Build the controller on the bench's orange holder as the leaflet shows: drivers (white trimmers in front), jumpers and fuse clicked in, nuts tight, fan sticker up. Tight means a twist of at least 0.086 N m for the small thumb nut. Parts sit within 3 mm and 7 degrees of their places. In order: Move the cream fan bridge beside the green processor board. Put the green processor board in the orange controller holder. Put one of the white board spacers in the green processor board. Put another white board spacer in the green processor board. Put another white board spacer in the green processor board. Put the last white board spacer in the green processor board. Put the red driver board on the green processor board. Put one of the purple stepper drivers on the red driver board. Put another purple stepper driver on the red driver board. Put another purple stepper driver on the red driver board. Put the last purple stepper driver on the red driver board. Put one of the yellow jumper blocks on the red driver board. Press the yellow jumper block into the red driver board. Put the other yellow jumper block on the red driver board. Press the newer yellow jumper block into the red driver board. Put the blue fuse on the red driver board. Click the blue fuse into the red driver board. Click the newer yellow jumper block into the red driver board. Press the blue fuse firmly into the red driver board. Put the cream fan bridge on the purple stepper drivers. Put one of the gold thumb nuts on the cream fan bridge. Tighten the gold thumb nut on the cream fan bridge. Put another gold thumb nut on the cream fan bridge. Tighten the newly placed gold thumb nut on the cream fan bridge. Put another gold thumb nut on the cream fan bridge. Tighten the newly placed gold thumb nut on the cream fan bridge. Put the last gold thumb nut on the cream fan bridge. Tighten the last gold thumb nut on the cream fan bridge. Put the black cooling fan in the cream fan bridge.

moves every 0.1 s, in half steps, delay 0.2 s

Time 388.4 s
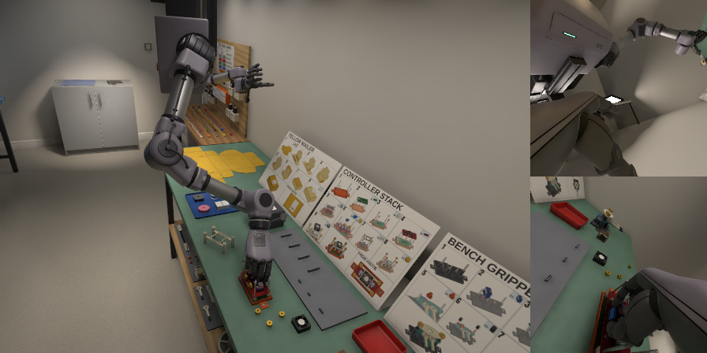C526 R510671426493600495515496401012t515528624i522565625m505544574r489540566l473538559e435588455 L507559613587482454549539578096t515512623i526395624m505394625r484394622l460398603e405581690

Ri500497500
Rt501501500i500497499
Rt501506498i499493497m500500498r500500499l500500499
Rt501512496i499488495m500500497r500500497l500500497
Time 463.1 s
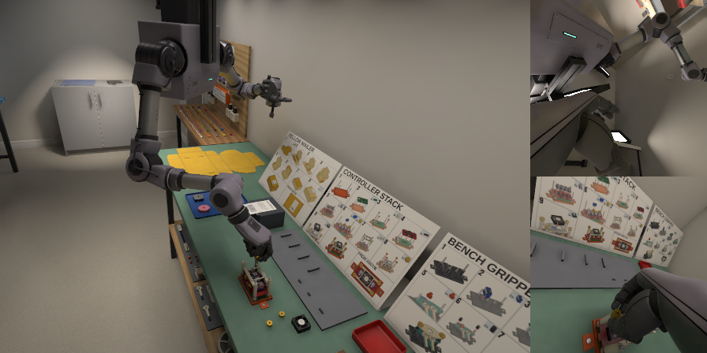C526 R506661437498600499599502483014t516533624i522560625m505562625r488543556l472540551e411612477 L519564564550482415583539540096t515512623i526395624m505394625r484394622l460398603e473585682

R502496498504388498500t499502501m500496500
R502496500504394500500
R502494500502436498500t500505500m500501500r500500503
R500496502502486498500t500502500m500499500
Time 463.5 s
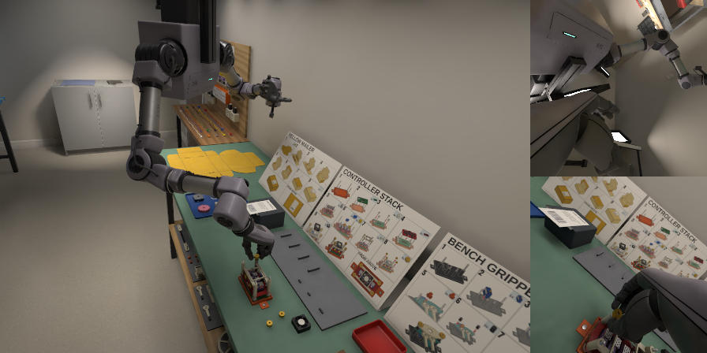C526 R506661436499600499579501562014t515532624i522561625m505561625r489540563l473537557e422604463 L519564564550482415583539540096t515512623i526395624m505394625r484394622l460398603e473585682

R498500500500542500500t501508498i500497499m500497499r500500499l500500499
R502500502500584500500t501513495i499494498m500493497r500500497l500500497
R500500502500602500500t502517493i499492497m500492496
R502500502500610498500t502516494r500500497l500500497
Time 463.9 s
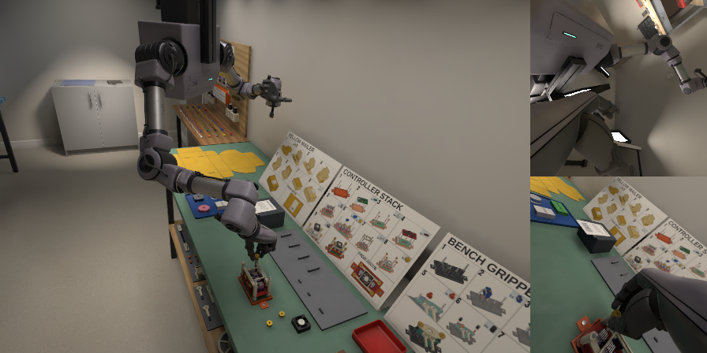C526 R506661436499600499570501571011t515534625i522561625m505560625r489540566l473537559e425603462 L519564564550482415583539540096t515512623i526395624m505394625r484394622l460398603e473585682

R502498502500610498500m500491497r500500497l500500498
R504498501498612498500m500492497l500500498
R504498501498612498500r500500497l500500498
R504498501498610498500m500493497l500501498
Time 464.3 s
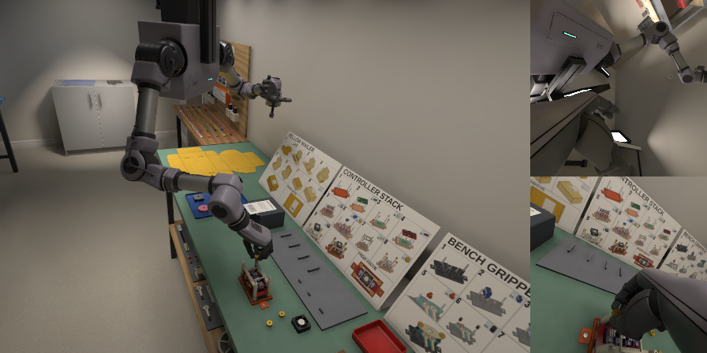C526 R506661436498600501600502502007t515537623i522559624m505559624r489541562l473537556e411609471 L519564564550482415583539540096t515512623i526395624m505394625r484394622l460398603e473585682

R504498500496610499500r500501497l500501498
R504498500496612500500
R504498498498610500500r500501498l500501498
R504498498498612502500
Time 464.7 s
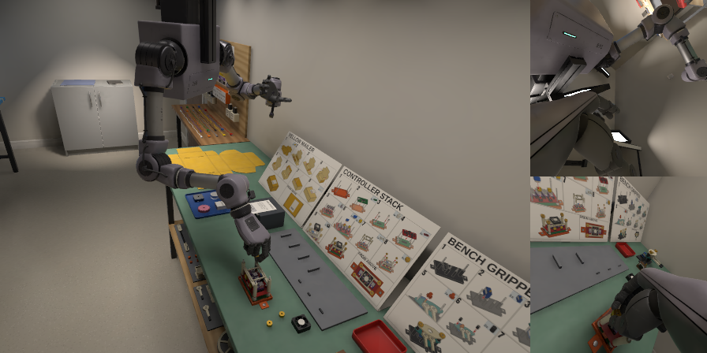C526 R506661437500600501568501427007t515537624i522559624m505558625r488541559l473538553e417617491 L519564564550482415583539540096t515512623i526395624m505394625r484394622l460398603e473585682

R502498498498612502500r500501498
R502498498498614502500t502511497i500495499m500495498r500501499
R501498496498612502500t501504499i500498500m500498499r500500501
R500498496498604502500t500499500i500501500m500501500r500499501
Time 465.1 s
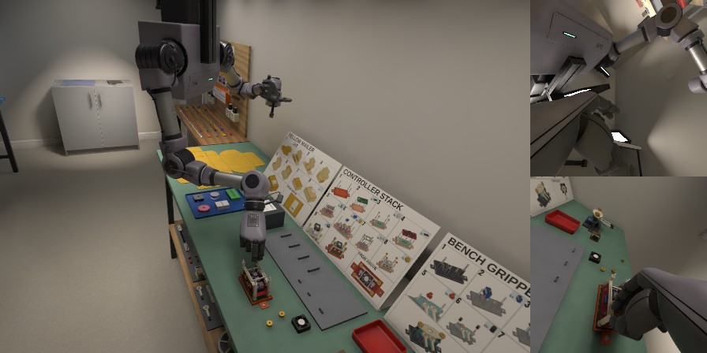C526 R507661437501600501493501400007t515537624i522559624m505558625r488542557l472539551e436616500 L519564564550482415583539540096t515512623i526395624m505394625r484394622l460398603e472585682

R500496498499562504500
R500498500500512504500i500502500m500501500
R498500500502458502500t500500499m500501500
R498500500502416500500i500502500m500501500
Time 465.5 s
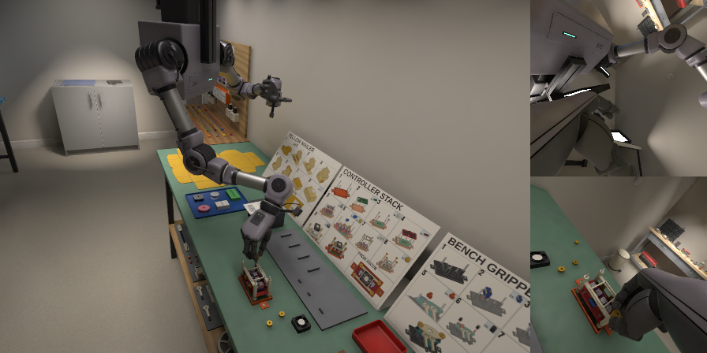C526 R507660436500600499432500427011t514534624i522560624m505559625r488542557l472539551e453610496 L519564564550482415583539540096t515512623i526395624m505394625r484394622l460398603e473585682

R498500502500396500500i500501500
R498500502500390500500i500499500
R500500500500390498500i500498500
R498500498500390498500
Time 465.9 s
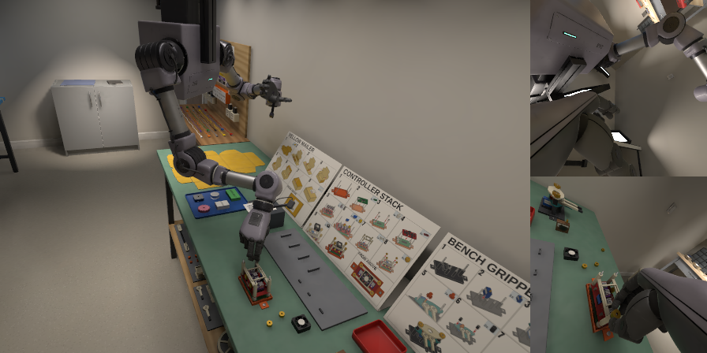C526 R507661436499600501476500403013t514533623i522561624m505560625r488541557l472539551e441615500 L519564564550482415583539540096t515512623i526395624m505394625r484394622l460398603e473585682

R498500500500388498500
R498498500500388498500
R498498500502388498500
R498498500502390498500i500499499
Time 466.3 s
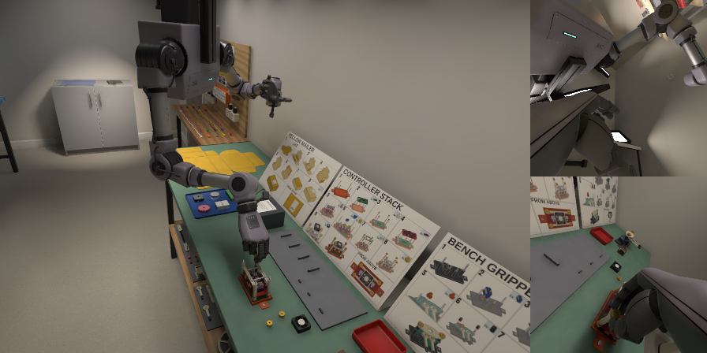C526 R507661437499600500555501416012t514533623i522560625m505561625r488541557l472539551e421618495 L519564564550482415583539540096t515512623i526395624m505394625r484394622l460398603e473585682

R500498498502388498500
R500498498504388500500
R500498498504390500500i500499500
R500498498504388500500t501499501i500504501m500499500r500499509l500498508
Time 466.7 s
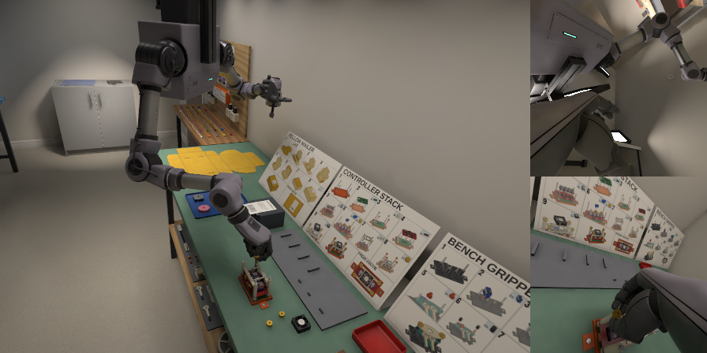C526 R506661437499600499599501485012t514534623i522560624m505561625r488541557l472539551e411612476 L519564564550482415583539540096t515512623i526395624m505394625r484394622l460398603e473585682

R500498498504388500500m500496500
R500496498504396498500t501498501
R502494502504436498500t500501500m500499500
R500496502502476500500t501508497i500497499m500498498r500500499l500501499
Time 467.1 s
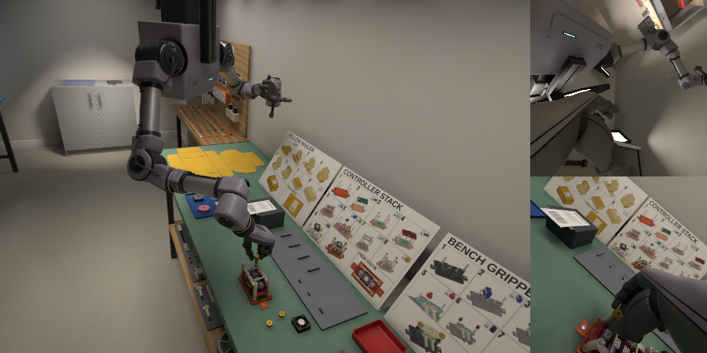C526 R506661436499600499578502562014t515533624i522563625m505560625r489540564l473537557e422604463 L519564564550482415583539540096t515512623i526395624m505394625r484394622l460398603e473585682

Rt501516495i499493498m500495497r500500497l500500497
Rt501512497i500494499m500496498
R500500502500506502500t501511497m500494497r500500497l500500498
R500500502500546502500t501512496i500496499m500493497r500500497l500500498
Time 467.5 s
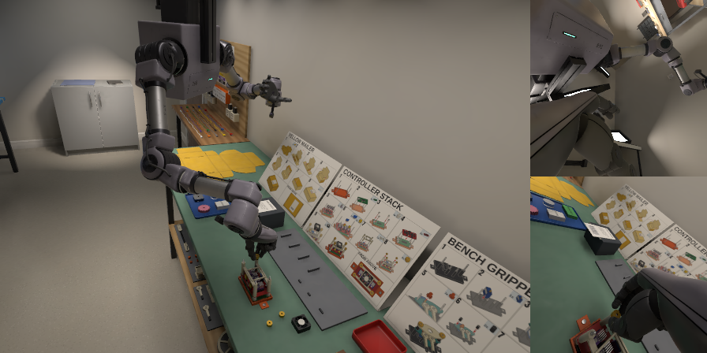C526 R506661436500600500558500582009t515535623i522561624m505558625r489540564l473538558e430602461 L519564564550482415583539540096t515512623i526395624m505394625r484394622l460398603e473585682

R500502502500588500500t501514496m500492497l500500498
R500502504500606498500t501514495i500496498m500494497r500500497l500500498
R500500504500612498500l500501498
R502500504500612498500t502513495m500494497r500501497l500501498
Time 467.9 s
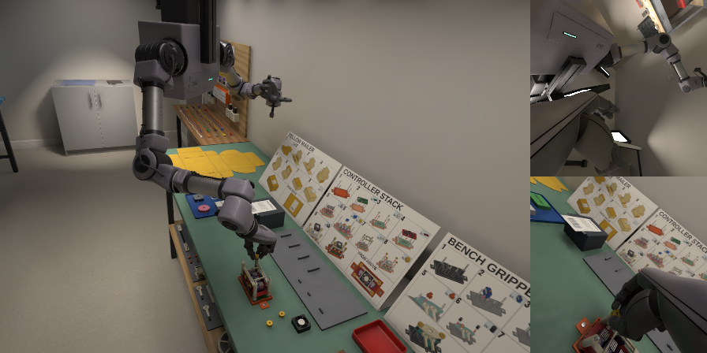C526 R506661436499600499581501559007t515536623i522559624m505557624r489540561l473537555e421604463 L519564564550482415583539540096t515512623i526395624m505394625r484394622l460398603e473585682

R502500504500610498500t502512496i500495499l500501498
R504500501498612498500
R504500501498610498500r500501498l500501499
R504500501498610500500
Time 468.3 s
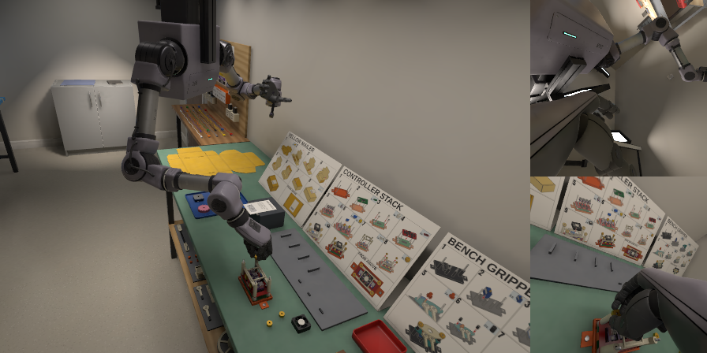C526 R506661437499600501598501481007t515537623i522559624m505558624r488541557l473538553e410612476 L519564564550482415583539540096t515512623i526395624m505394625r484394622l460398603e473585682

R504500500498614500500
R504500500498610500500r500501500l500501499
R504500498498612502500
R502500498498612502500
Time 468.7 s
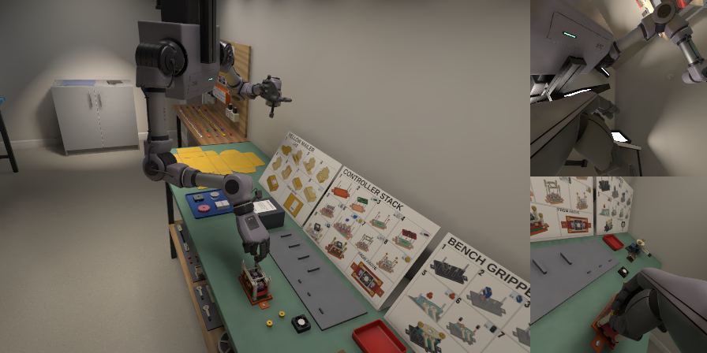C526 R506661437500600501552501415007t515536624i522559624m505557624r488542556l472539552e421617495 L519564564550482415583539540096t515512623i526395624m505394625r484394622l460398603e473585682

R502500498498612502500t501510497i500496499m500496499
R502500498498612502500t500503499i500499500m500499500
R502500498498602502500t500500499i500501500m500501500
R500500498498564502500t501500500
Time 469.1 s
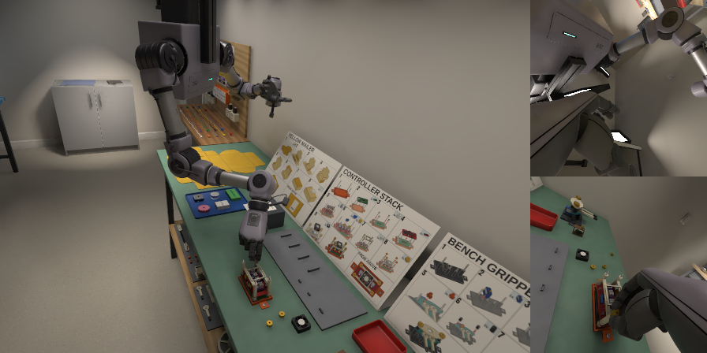C526 R507661436501600501472501404007t515536624i522559624m505557624r488543556l472540551e441615500 L519564564550482415583539540096t515512623i526395624m505394625r484394622l460398603e472585682

R500500500500514502500t501500500i500502500m500501500
R498500500500458502500t501500500
R500500500500416502500m500501500
R498500502500398500500
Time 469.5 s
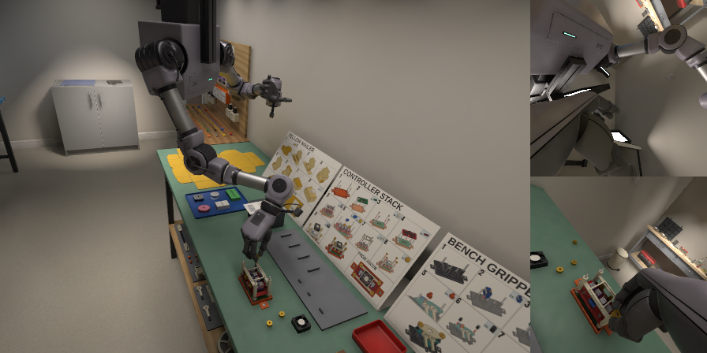C526 R507661436501600500433500426011t515534624i522560624m505559624r488543556l472540551e453610496 L519564564550482415583539540096t515512623i526395624m505394625r484394622l460398603e473585682

R498500502500390500500i500499500m500500499
R498500500500388500500i500498500
R500500500500390498500
R500498500500390498500
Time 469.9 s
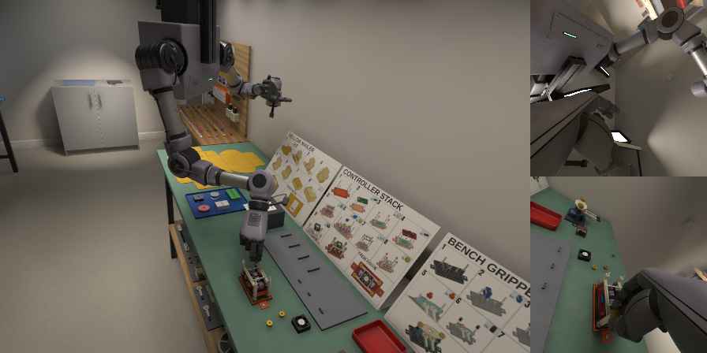C526 R507661437499600501497500400012t516534624i522561624m505560624r488543556l472540551e436616500 L519564564550482415583539540096t515512623i526395624m505394625r484394622l460398603e473585682

R498498500502388498500
R498500500502390498500
R498500498502390498500
R498498500502388498500
